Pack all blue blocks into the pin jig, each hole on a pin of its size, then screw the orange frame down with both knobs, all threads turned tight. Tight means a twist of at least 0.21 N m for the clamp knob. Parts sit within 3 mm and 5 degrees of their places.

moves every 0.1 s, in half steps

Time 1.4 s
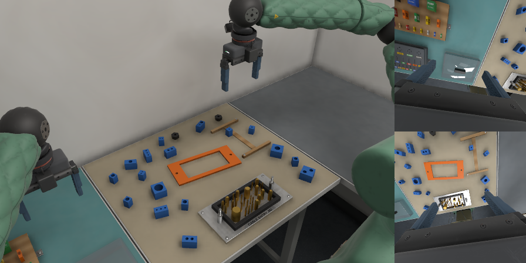C538 R530632477500600500580500559110e652599503 L414656382500600500580500560110e424628259

R503498499 L503496499500500500460
L508502506500500500460
L519510517500502500460e489502526
L536524538500504500464e485496539
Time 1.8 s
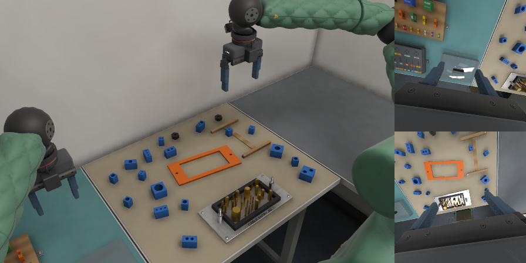C538 R530632476500600500580500559110e651599503 L416658384500600500581500559072e423628260

L552538560500504500500
L566548575500506500500
L576556586502510501500e485458585
L579558589502510501500e487454595
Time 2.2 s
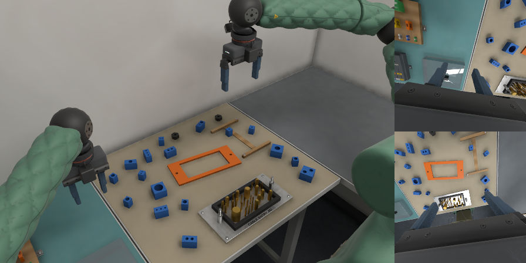C538 R530632477500600500580500559110e651599503 L431670402500600500584500554058e420622274

L581556590500510500500e488458608
L581558590500510500500e488466617
L580558592502510501500e493468621
L580560592503510499500e497476627
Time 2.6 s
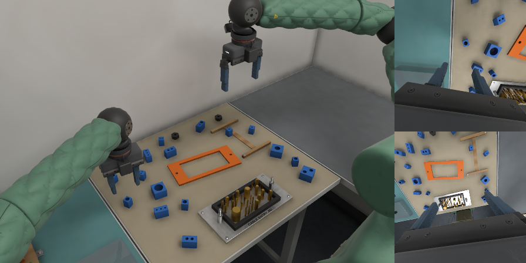C538 R530632477500600500580500559110e651599503 L446682419500600499587501548058e418613297

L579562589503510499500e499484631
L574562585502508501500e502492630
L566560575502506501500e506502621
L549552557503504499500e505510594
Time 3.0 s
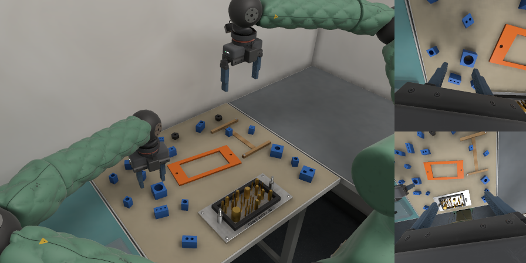C538 R530632477500600500580500559110e651599503 L463698439500600499590501543058e419610322

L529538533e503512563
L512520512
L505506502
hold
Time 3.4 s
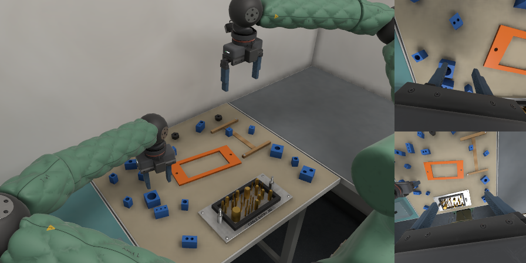C538 R530632476500600500580500559110e651599503 L466702442500600500591500542058e419611330

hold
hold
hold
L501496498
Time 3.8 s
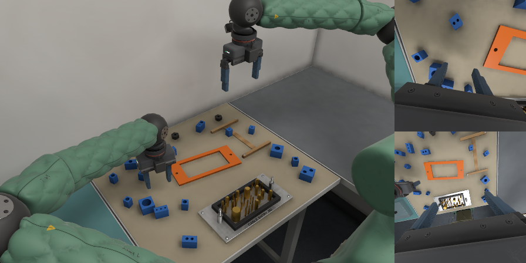C538 R530632477500600500580500559110e651599503 L466703442500600500591500542058e419611330

L501494498
hold
hold
L502496496
L501488494
